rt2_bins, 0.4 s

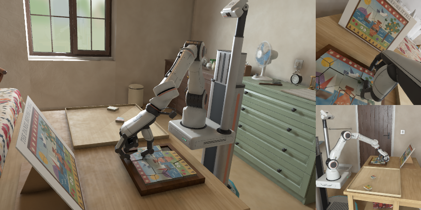R 609 409 26, -6 2 -100, 99 -12 -6, 25, tips 24 35 155, 24 98 157, 9 64 89, -14 61 79, -31 60 72. Base. Camera 939 1238 529, -43 -86 -30, -90 43 7

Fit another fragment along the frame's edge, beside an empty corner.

0 128 128 133 128 128 128 201 128 121 130 127 135 130 128 128 128 128 128 128 128 128 128 128 128 128
